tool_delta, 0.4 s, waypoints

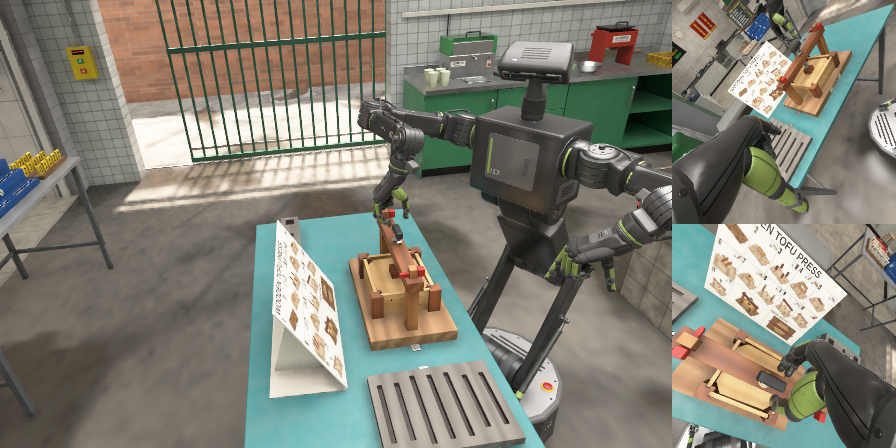R 134 615 1097, 34 94 1, -94 34 -3, 35, tips 15 22 124, 23 72 125, 6 72 125, -10 40 66, -22 39 59. L 472 593 752, -1 100 0, 92 0 -39, 71, tips 15 12 123, 15 -105 124, 6 -43 75, -10 -41 66, -22 -39 59. Base. Camera 903, -3 49 87, 100 6 0

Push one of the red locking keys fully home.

R492498474500500500501t499499500i500500500m501499500r500500500l501500499 L513480485500500500478t500483501i500516501m500500500r500500500l500500500 B500500501
